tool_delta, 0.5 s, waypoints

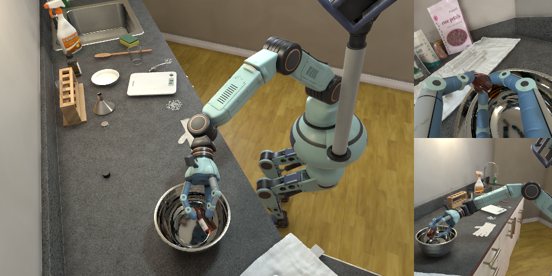R -18 684 371, 0 27 -96, -64 74 20, 28, tips 0 -24 146, 18 10 146, -18 11 146. Camera 838, -1 73 68, 100 1 0

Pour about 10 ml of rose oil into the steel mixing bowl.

R505493499524514517486t500512495i485492492m516491492
